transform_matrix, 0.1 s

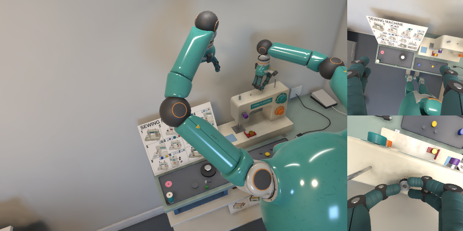R 582 -157 298, -1 -1 -100, -34 94 -1, 11, tips 0 -16 130, 12 12 131, -12 12 131. L 423 230 601, 27 6 -96, 14 -99 -2, 126, tips 0 75 145, 12 -74 147, -12 -74 147. Base. Camera -361 497 1136, 75 -12 -65, -30 -94 -17
right matrix: -0.939 -0.344 -0.015 0.582 -0.344 0.939 -0.013 -0.157 0.018 -0.007 -1.000 0.298; gripper: 0.011; thumb: 0.000 -0.016 0.130; index: 0.012 0.012 0.131; middle: -0.012 0.012 0.131
left matrix: 0.952 0.142 0.273 0.423 0.130 -0.990 0.063 0.230 0.279 -0.025 -0.960 0.601; gripper: 0.126; thumb: 0.000 0.075 0.145; index: 0.012 -0.074 0.147; middle: -0.012 -0.074 0.147
base: 0.000 0.000 0.000

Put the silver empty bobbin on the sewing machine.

right matrix: -0.939 -0.344 -0.016 0.578 -0.343 0.939 -0.012 -0.158 0.019 -0.006 -1.000 0.295; gripper: 0.000; thumb: 0.000 -0.012 0.127; index: 0.012 0.008 0.129; middle: -0.012 0.008 0.129
